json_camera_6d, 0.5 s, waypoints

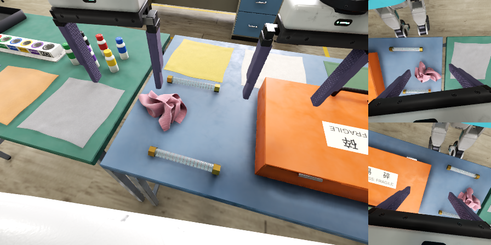R 199 -57 350, 0 57 82, -99 -12 8, 128. L -121 -94 362, 0 57 82, -99 -11 8, 128. Base. Head 8 55. Camera 461, 0 -57 -82
{"right": {"position": [0.199, -0.057, 0.350], "rotation": [-0.139, 0.812, -0.566, -0.990, -0.115, 0.078], "gripper": 0.128}, "left": {"position": [-0.121, -0.094, 0.362], "rotation": [-0.138, 0.811, -0.568, -0.990, -0.114, 0.079], "gripper": 0.128}, "base": [0.000, 0.000, 0.000], "head": [0.139, 0.961]}

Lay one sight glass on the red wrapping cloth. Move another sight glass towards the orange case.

{"right": {"position": [0.199, -0.056, 0.349], "rotation": [-0.139, 0.812, -0.567, -0.990, -0.114, 0.080], "gripper": 0.128}, "left": {"position": [-0.122, -0.094, 0.362], "rotation": [-0.138, 0.812, -0.567, -0.990, -0.113, 0.080], "gripper": 0.128}, "base": [0.015, -0.001, -0.122], "head": [0.139, 0.961]}
